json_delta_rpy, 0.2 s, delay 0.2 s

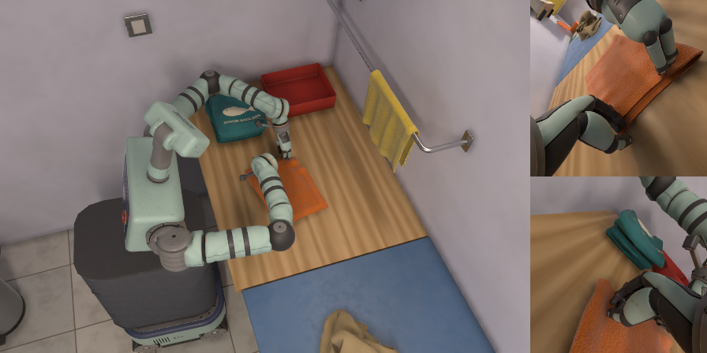R 442 128 818, 0 0 -100, 8 100 0, 4, tips 12 32 104, 18 48 105, 3 48 105. L 553 200 816, -5 16 -99, -28 95 17, 13, tips 13 -27 104, 18 -53 106, 4 -52 106. Base. Camera 249 -884 2265, 12 56 -82, 98 -22 0

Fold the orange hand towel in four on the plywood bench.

{"right": {"position": {"x": -4.5, "y": -1.2, "z": -0.3}, "rotation": {"roll": 0.0, "pitch": -0.1, "yaw": 0.3}, "grip": 0.06}, "left": {"grip": 0.23}}
